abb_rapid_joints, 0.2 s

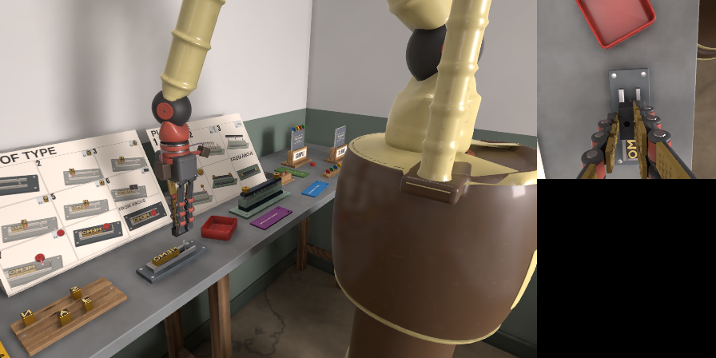R joints -33 34 30 94 0 20 -58, 486 300 946, 1 1 -100, -100 -1 -1, 17. Torso joints 417. Base. Camera -107 710 1332, 57 -73 -36, -78 -62 2
MoveAbsJ [-33.2,34.0,29.7,94.5,0.3,20.5,-57.6], vmax, fine, tool0;
g_MoveTo 16.7;
Set_torso [417.1];
Set_base [0.0,0.0,0.0];

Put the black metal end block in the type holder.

MoveAbsJ [-33.1,34.8,30.4,94.4,0.0,19.6,-57.8], vmax, fine, tool0;
g_MoveTo 9.3;
Set_base [0.1,-0.2,0.0];
